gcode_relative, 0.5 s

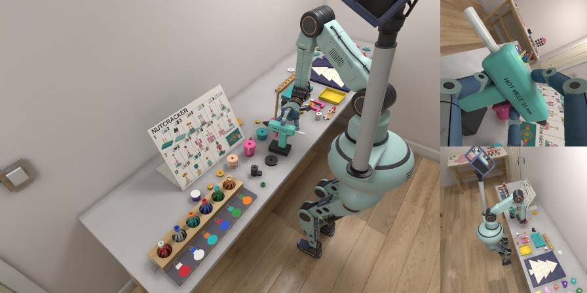R 257 164 134, -19 97 -17, 83 25 49, 59, tips 0 -37 147, 32 17 146, -34 21 146. Base. Camera -180 1039 970, 49 -52 -70, -76 -64 -6

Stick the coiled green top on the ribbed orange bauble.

G91 G1 X0.5 Y-1.3 Z1.1 A-0.4 B-0.2 C0.2 S91.5
M100 (thumb) 0.0 -18.9 0.6
M100 (index) 16.6 9.7 0.4
M100 (middle) -16.8 11.0 0.7
